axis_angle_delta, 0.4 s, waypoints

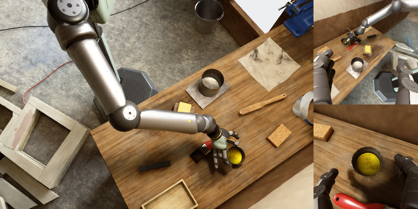R 745 -412 78, 67 -17 -72, -26 -97 -1, 116, tips 0 -68 145, 23 66 147, 0 66 147, -23 102 129. L 570 80 508, -7 -81 -58, -100 6 4, 126, tips 0 76 145, 23 -74 147, 0 -74 147, -23 -74 147. Camera 461 -633 1106, -9 32 -94, 97 24 -1

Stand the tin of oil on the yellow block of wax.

right position: 2.1 -0.9 -3.5; rotation: -0.27 0.26 0.93 0.9; gripper: 10.2; thumb: 0.0 0.8 0.0; index: 0.0 -0.9 0.0; middle: 0.0 -0.8 0.0; ring: 0.0 0.1 -0.1
left position: 0.0 0.0 0.0; rotation: -0.35 -0.94 -0.04 0.1
